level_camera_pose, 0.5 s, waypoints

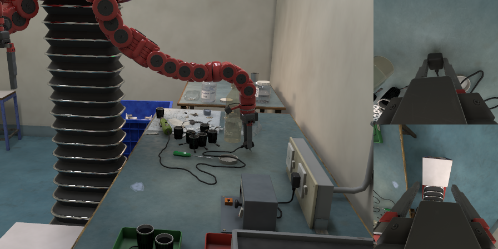R -504 202 993, 0 100 0, -100 0 9, 80. L 269 537 1489, 8 100 -1, 16 -2 -99, 35. Camera 585, 1 29 96, 100 -2 0
R374551498500600500400500509080 L567634622508600499516498401035

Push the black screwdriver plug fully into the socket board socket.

L568595616557582495503492400025
